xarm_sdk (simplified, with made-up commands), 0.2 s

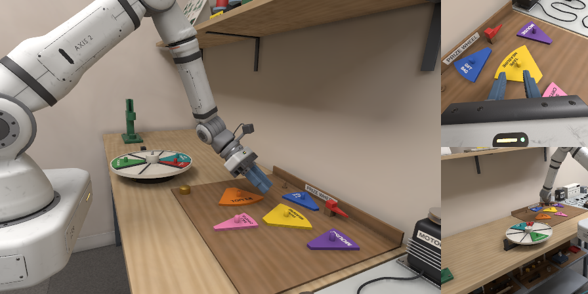R 630 70 84, 59 -51 -63, -66 -76 0, 30. Camera 315 -546 374, 27 93 -26, 96 -27 3
arm.set_servo_cartesian([629.9, 70.2, 84.3, -179.7, -51.3, -41.2])
arm.set_gripper_position(235)

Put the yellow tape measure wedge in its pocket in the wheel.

arm.set_servo_cartesian([645.3, 47.0, 80.5, -179.4, -51.7, -44.7])
